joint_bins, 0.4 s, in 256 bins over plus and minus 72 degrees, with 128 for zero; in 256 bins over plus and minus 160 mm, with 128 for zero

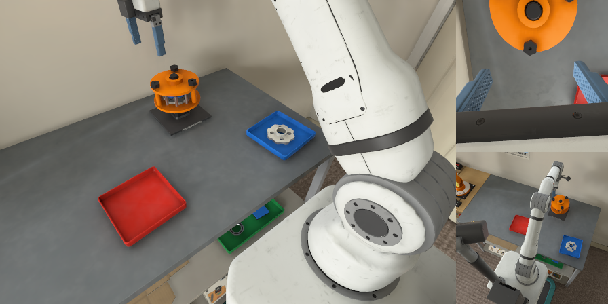R joints -4 39 69 0 73 83, 702 46 264, 0 0 -100, -98 -19 0, 99. Torso joints 481. Base. Camera 43 282 541, 55 -43 -72, -61 -80 0

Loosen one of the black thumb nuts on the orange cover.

127 132 134 128 118 200 104 128 128 128 128
